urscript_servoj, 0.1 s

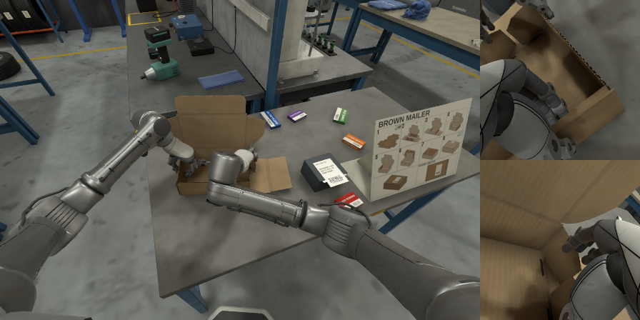R joints 42 9 -66 89 -3 -100 95, 616 30 67, 12 -5 -99, 91 -40 13, 104, tips 8 -19 128, 25 120 130, 7 131 124, -11 120 128. L joints 33 36 -28 92 69 -88 -53, 612 251 54, -1 19 -98, -2 98 19, 17, tips 16 -32 134, 25 -67 136, 7 -64 136, -11 -44 72. Torso joints 801. Base. Head 3 49. Camera 132 7 697, 65 4 -76, 6 -100 0
servoj([0.7282, 0.1517, -1.1529, 1.5494, -0.0601, -1.7469, 1.6579]) # right
rq_move(0) # right
set_thumb([0.008, -0.019, 0.128]) # right
set_index([0.025, 0.120, 0.130]) # right
set_middle([0.007, 0.131, 0.124]) # right
set_ring([-0.011, 0.120, 0.128]) # right
servoj([0.5687, 0.6339, -0.4807, 1.6070, 1.2026, -1.5332, -0.9218]) # left
rq_move(213) # left
set_thumb([0.016, -0.032, 0.134]) # left
set_index([0.025, -0.067, 0.136]) # left
set_middle([0.007, -0.064, 0.136]) # left
set_ring([-0.011, -0.044, 0.072]) # left
set_torso([0.801])
set_base([0.000, 0.000, 0.0000])
set_head([0.0590, 0.8577])

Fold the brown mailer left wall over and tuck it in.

servoj([0.7268, 0.1486, -1.1438, 1.5389, -0.0423, -1.7419, 1.6551]) # right
set_thumb([0.007, -0.013, 0.130]) # right
set_middle([0.007, 0.125, 0.127]) # right
set_ring([-0.012, 0.120, 0.128]) # right
servoj([0.5685, 0.6310, -0.5012, 1.6219, 1.1367, -1.5289, -0.8460]) # left
rq_move(251) # left
set_thumb([0.017, -0.048, 0.130]) # left
set_index([0.025, -0.058, 0.134]) # left
set_middle([0.006, -0.057, 0.133]) # left
set_ring([-0.011, -0.044, 0.070]) # left
set_base([0.000, 0.000, -0.0004])
